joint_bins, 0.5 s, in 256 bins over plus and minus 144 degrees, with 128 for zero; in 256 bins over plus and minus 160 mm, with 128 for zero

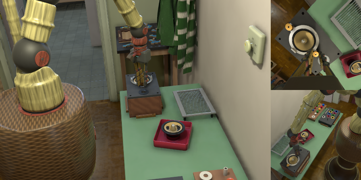R joints -37 28 38 84 0 30 -4, 486 345 154, 0 -1 -100, 66 -75 0, 20. Torso joints 371. Base. Camera 187 -1089 956, 15 85 -50, 97 -22 -7

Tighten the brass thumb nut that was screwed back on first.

128 128 128 128 128 127 143 0 128 128 128 128
